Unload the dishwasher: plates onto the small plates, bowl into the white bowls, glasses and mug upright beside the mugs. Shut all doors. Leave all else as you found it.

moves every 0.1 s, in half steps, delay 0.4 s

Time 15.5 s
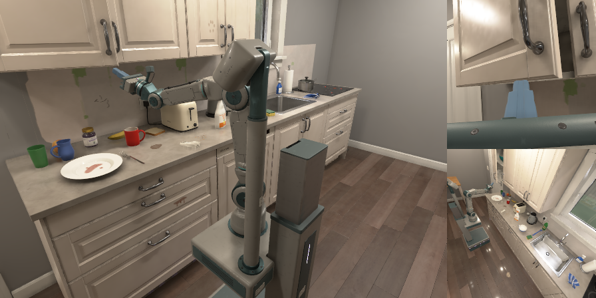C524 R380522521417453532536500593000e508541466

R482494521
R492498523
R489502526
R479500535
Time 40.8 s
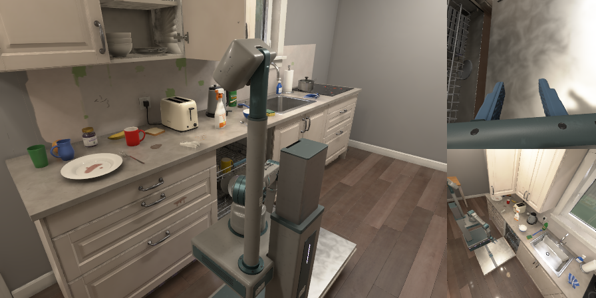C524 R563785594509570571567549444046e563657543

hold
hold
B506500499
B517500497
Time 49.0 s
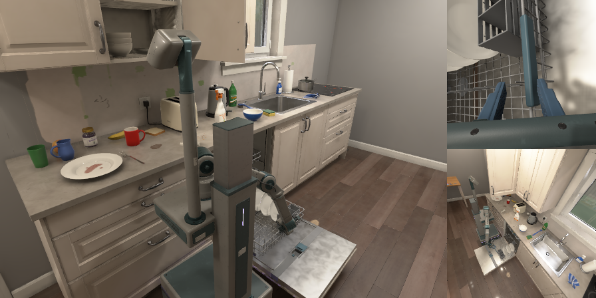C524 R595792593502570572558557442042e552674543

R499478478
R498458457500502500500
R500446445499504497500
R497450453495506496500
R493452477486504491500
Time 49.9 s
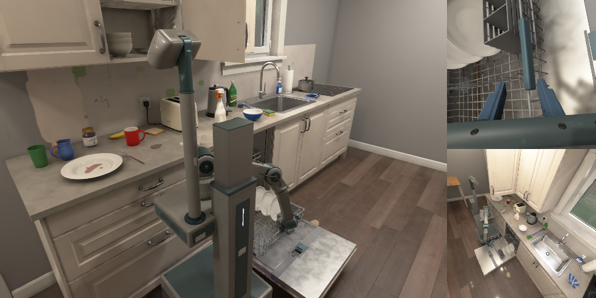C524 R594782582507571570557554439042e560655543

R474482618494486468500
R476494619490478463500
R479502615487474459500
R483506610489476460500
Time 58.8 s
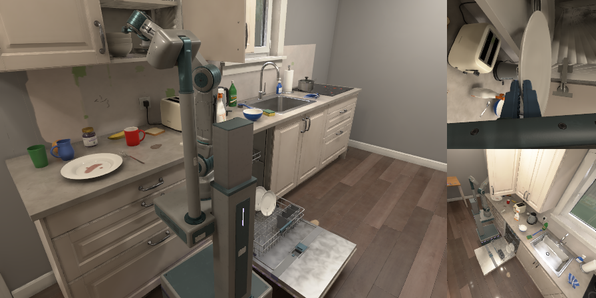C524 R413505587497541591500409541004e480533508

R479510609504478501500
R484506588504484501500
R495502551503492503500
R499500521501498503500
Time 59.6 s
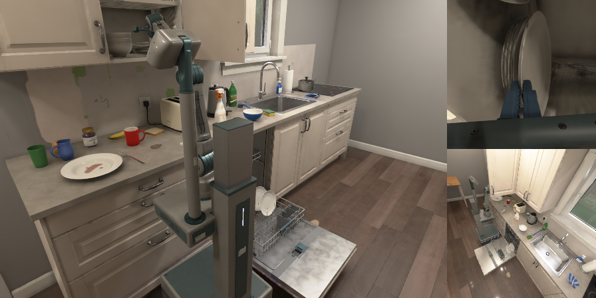C524 R398504629465541584483409538004e462534524

R497516520495502502500
R499514510497502501500
R500508500
R501502498499500502518
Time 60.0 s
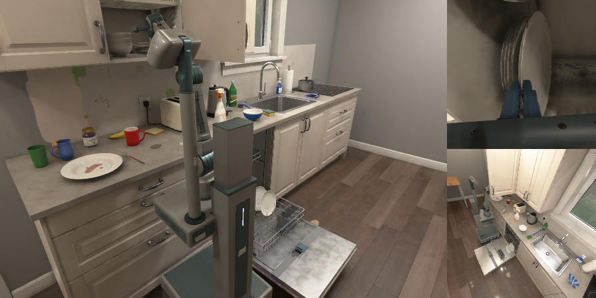C524 R399505629465542584484409538004e462534525

R502498501
hold
hold
R501502496
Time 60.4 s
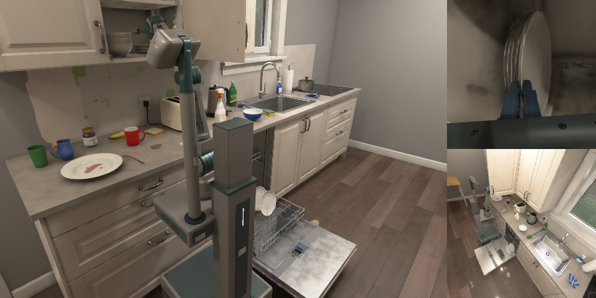C524 R398508631465545583485410542004e461535526

R508502477
R516498459
R517482464
R506474487
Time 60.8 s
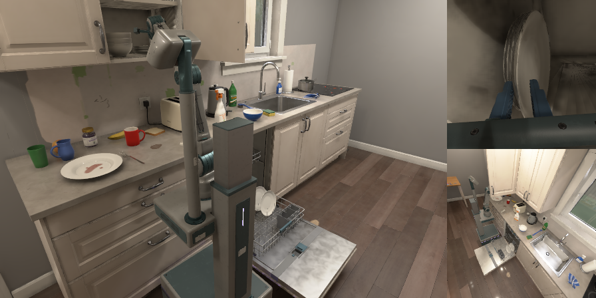C524 R398508631465545582485411542022e461535527

R493482514
R489492526
R490498528
R491502526
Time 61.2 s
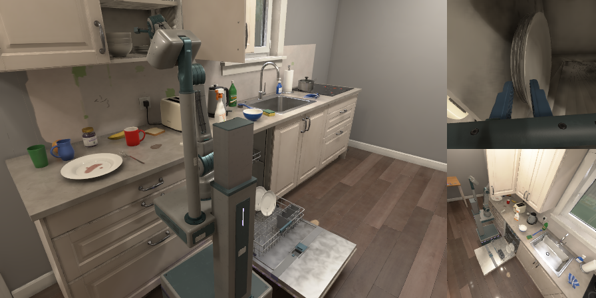C524 R401506625465544583486410542022e464534523

R490504522
R493502519
R496502511
R500500500
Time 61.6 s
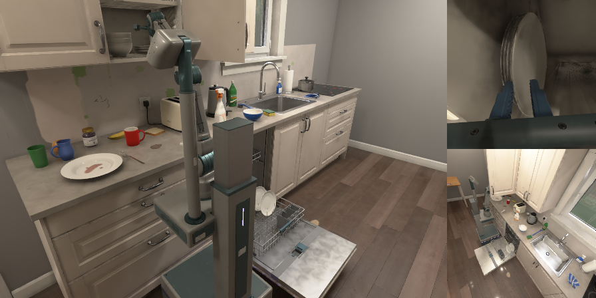C524 R399504629465545582485411542023e460535527

R512496470
R525490439
R537488411
R541488400
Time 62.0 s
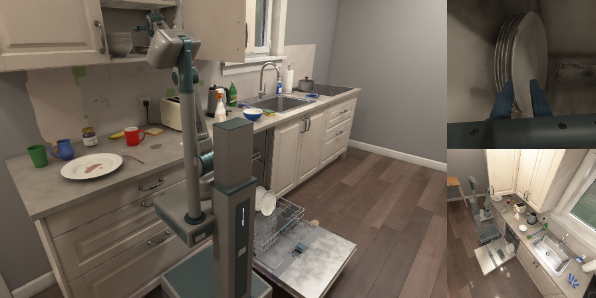C524 R398505633465545582485411542023e457536530

R538490409
R531492430
R515498463
R505500487
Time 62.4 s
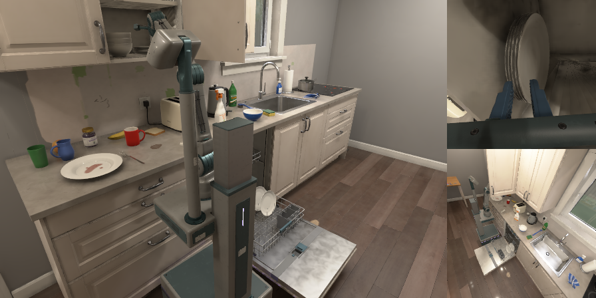C524 R402504623465544583486410542022e466534521

hold
hold
R520520503496510501522
R543544504489520500500
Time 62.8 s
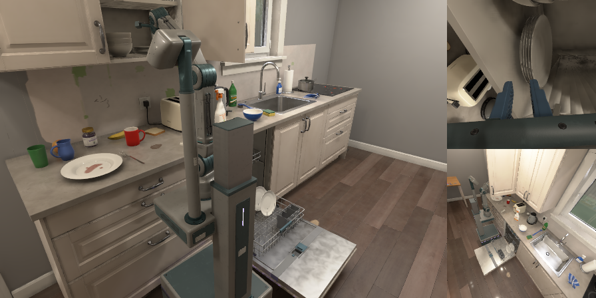C524 R409502608465544583486410542022e477533512

R569568503487530502500
R586586502484536503500
R599598503482542504500
R603602502477544505500
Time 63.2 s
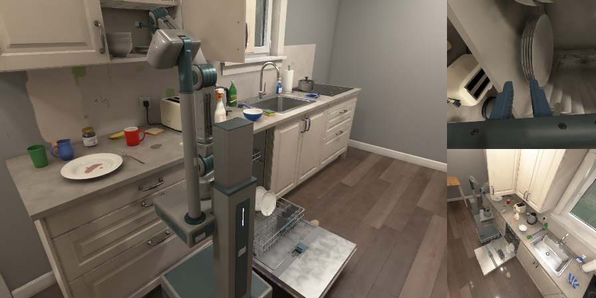C524 R410503608467545583487411543031e478533512

R601604501475546504500
R599606501471546503500
R597606500471544503500
R595606501473542503500e505502498
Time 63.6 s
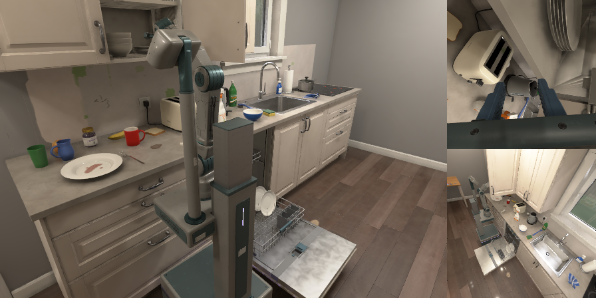C524 R426520609486554583501416554044e485534504

R593606501478540503500
R591606500480540504500
R591606500484536503500
R589606499488534504500
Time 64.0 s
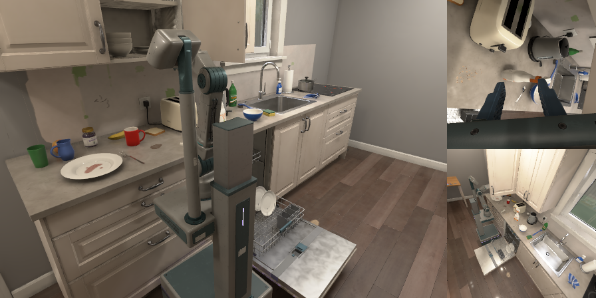C524 R447542609510568572522428565044e488535500

R587606501492530504500
R584606502494528504500
R583606504496526505500
R583606504496524505500
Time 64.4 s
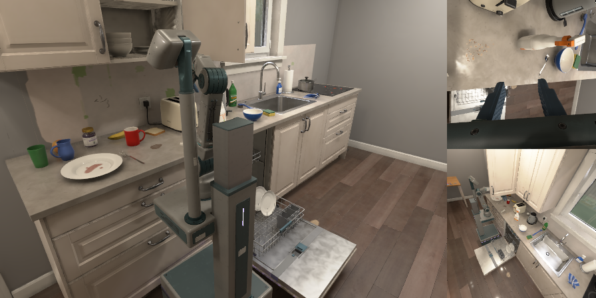C524 R466564610526578557543438566044e488535499

R583608506498522506500
R580608507500520506500
R578608508500516506500
R578606508500514506500
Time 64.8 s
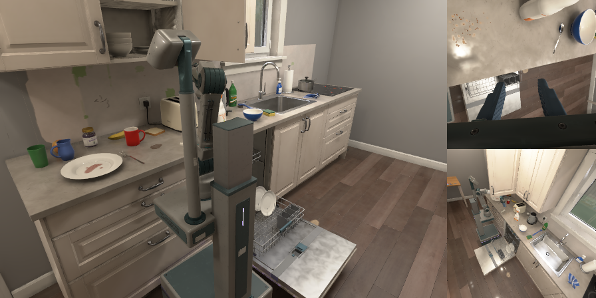C524 R484586611534581547558442558044e487535498

R576608512502514507500
R574608513504514508500
R571610514504512508500
R571610516504510508500
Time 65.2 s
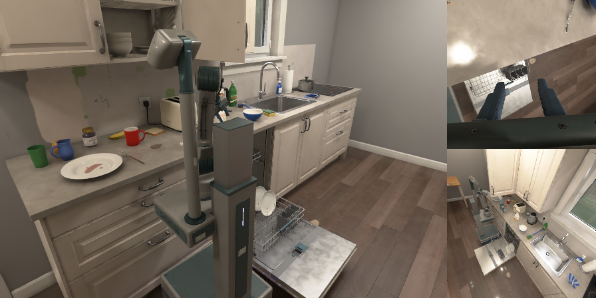C524 R501609612537583541568446549044e483534504

R570612518504510506500
R569612522504508506500
R565614525504508506500
R565616527504508506500
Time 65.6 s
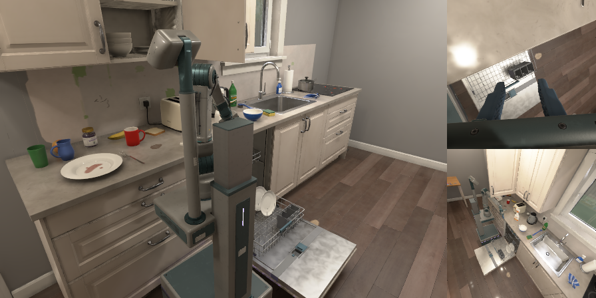C524 R516632615536585539575449542044e476533521

R557616530504508508500
R551618535504508508500
R548620540504508508500
R540622544503510510500
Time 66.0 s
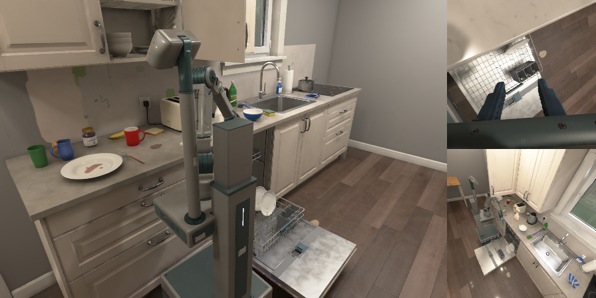C524 R532659620534586538581452535044e480543554

R535620546504514514500
R529620550503516516500
R524622553505520517500
R520624553509522518500
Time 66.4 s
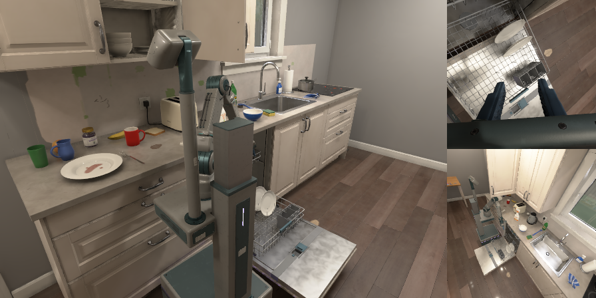C524 R543684627532587538585456528044e496559574

R516624550517526519500
R517624548524530521500
R518626545533532520500
R522626540538534518500
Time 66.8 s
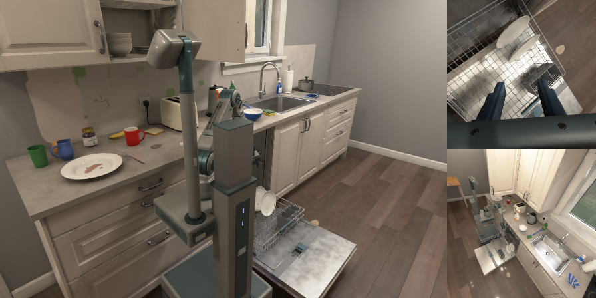C524 R549709637527589536593466515044e510580586

R524626534540536514500
R526624530536536512500e557654482
R530622523532536511500
R532614518527534507500
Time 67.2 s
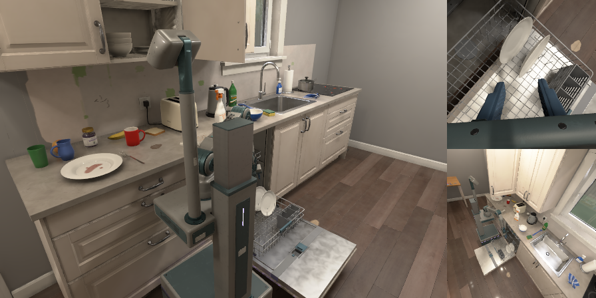C524 R554735646523585547597479490044e526607589

R525596513520528505500
R520570509513520505500
R511536506508512503500
R503512503
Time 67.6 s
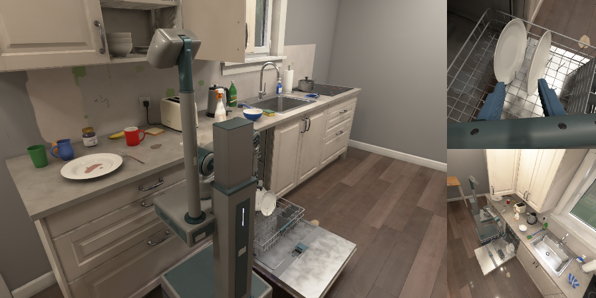C524 R559758650529576558593492464044e534630586

R499500504
hold
R501502503
R508516513
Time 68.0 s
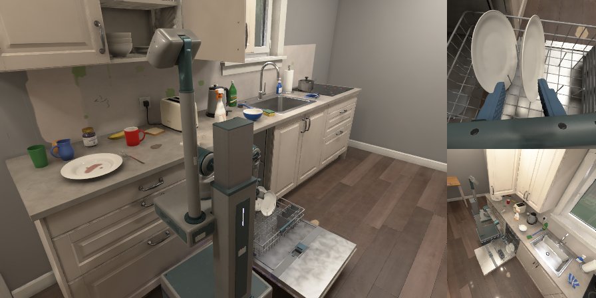C524 R564773652536571560586499449044e533650584

R516532527
R520538533
R519534530
R516530527
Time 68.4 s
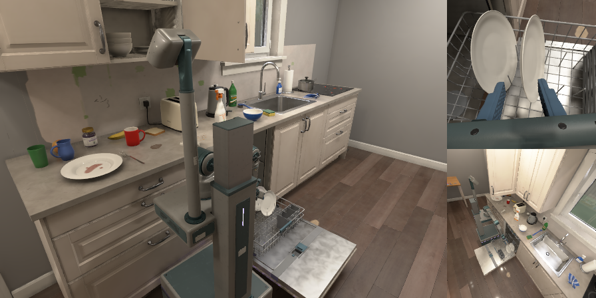C524 R564773652536571560586499449044e533651584

R513528524
R509516516
hold
hold
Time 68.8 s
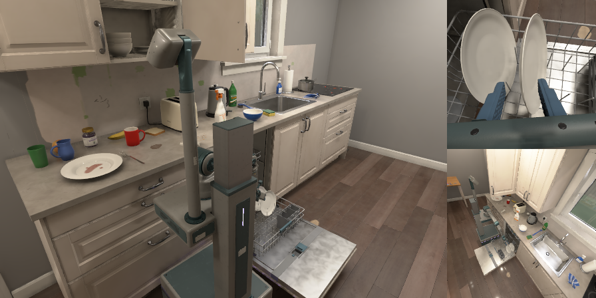C524 R568780658536571560586499449044e529662582

hold
hold
R500500500500500500460
R500500500500500500460
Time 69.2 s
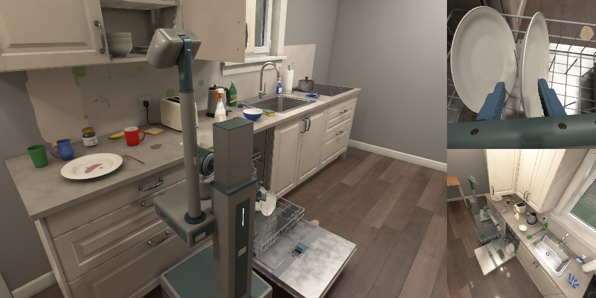C524 R570784661536571560586499449044e525670581

R500500500500500500460
hold
R500500500
hold
R499488502
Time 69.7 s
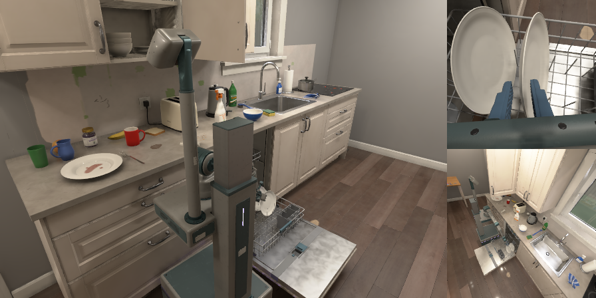C524 R570784661536571560586499449005e526670581

R497468503
R495440507
R494418511
R494406504
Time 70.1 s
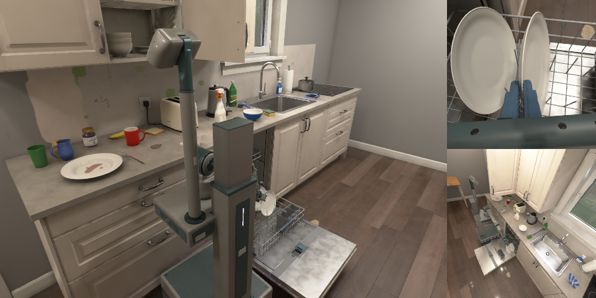C524 R570784661535571561586501449005e526669580

R500396487
R511394470e540380495
R516396459
R516406459
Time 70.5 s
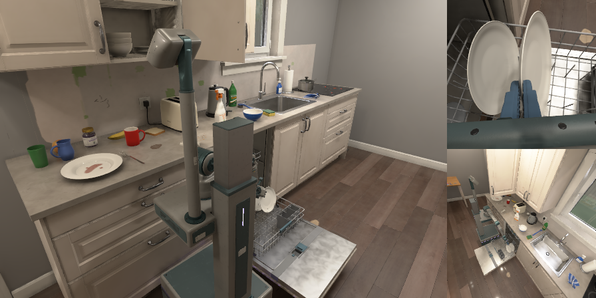C524 R568772663536572560586499449004e529651587

R514420465
R510446476
R506474489
R501492498
